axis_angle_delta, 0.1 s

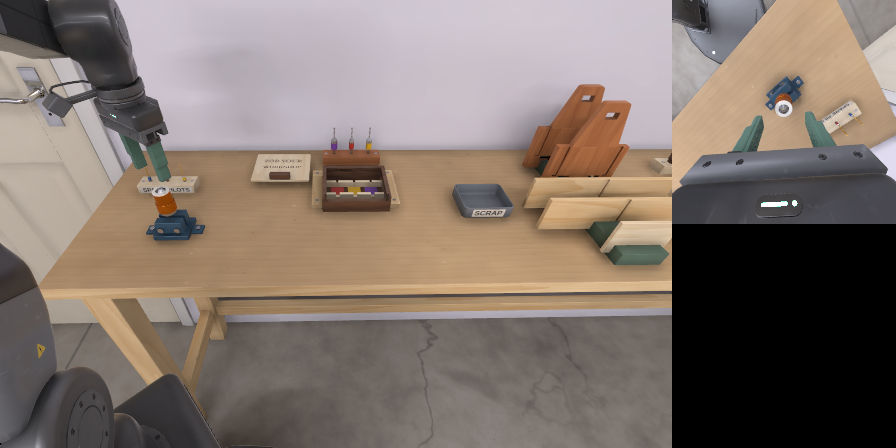R 425 -261 1016, 0 0 -100, 97 23 0, 60. Base. Camera -192 -136 1362, 54 -51 -67, -68 -73 1

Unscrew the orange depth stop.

position: 0.0 0.0 -0.2; rotation: 0.01 0.00 -1.00 3.8
base: 0.0 0.0 0.0
